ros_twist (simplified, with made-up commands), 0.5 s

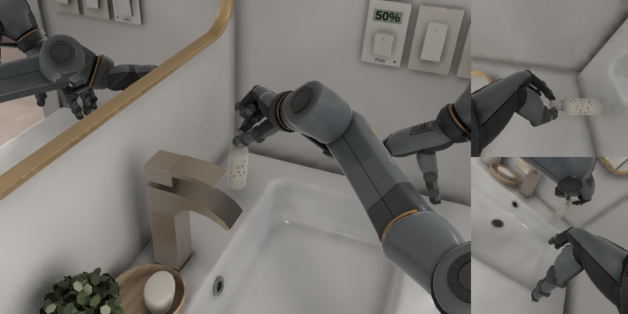R 461 -182 99, 0 0 -100, 100 0 0, 96, tips 17 -13 122, 29 106 123, 6 107 125, -18 107 121. L 754 -162 151, 70 8 -71, -33 92 -23, 7, tips 17 -30 123, 25 -62 124, 6 -45 63, -14 -42 57. Camera 437 570 625, 34 -76 -55, -91 -41 0

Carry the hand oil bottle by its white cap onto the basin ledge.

right_twist: {linear: {x: 0.000, y: 0.000, z: 0.000}, angular: {x: 0.00, y: 0.00, z: 0.00}}
right_gripper: {position: 0.096}
right_thumb: {thumb_x: 0.000, thumb_y: 0.000, thumb_z: 0.000}
right_index: {index_x: 0.000, index_y: 0.000, index_z: 0.000}
right_middle: {middle_x: 0.000, middle_y: 0.000, middle_z: 0.000}
right_ring: {ring_x: 0.000, ring_y: 0.000, ring_z: 0.000}
left_twist: {linear: {x: 0.034, y: -0.030, z: -0.066}, angular: {x: 0.01, y: 0.01, z: 0.00}}
left_gripper: {position: 0.000}
left_thumb: {thumb_x: 0.000, thumb_y: 0.000, thumb_z: 0.000}
left_index: {index_x: 0.000, index_y: 0.000, index_z: 0.000}
left_middle: {middle_x: 0.000, middle_y: 0.000, middle_z: 0.000}
left_ring: {ring_x: 0.000, ring_y: 0.000, ring_z: 0.000}
